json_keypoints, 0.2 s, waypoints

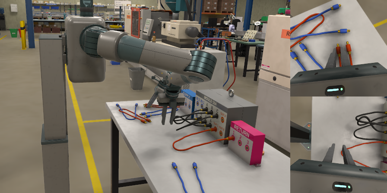R 444 -123 988, 3 31 -95, 100 -10 0, 32. L 544 503 867, -48 13 -86, 27 96 0, 17. Base. Camera -98 -1466 1544, 29 92 -28, 96 -29 3
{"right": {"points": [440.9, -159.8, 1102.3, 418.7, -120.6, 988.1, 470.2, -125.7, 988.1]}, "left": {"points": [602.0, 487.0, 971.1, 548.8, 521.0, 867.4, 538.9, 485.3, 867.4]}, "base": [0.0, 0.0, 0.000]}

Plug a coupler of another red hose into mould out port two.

{"right": {"points": [441.1, -159.4, 1102.7, 418.8, -120.1, 988.6, 470.3, -125.7, 988.3]}, "left": {"points": [602.0, 488.5, 997.8, 546.9, 514.5, 894.0, 541.5, 495.0, 893.9]}, "base": [0.7, 0.1, 0.001]}
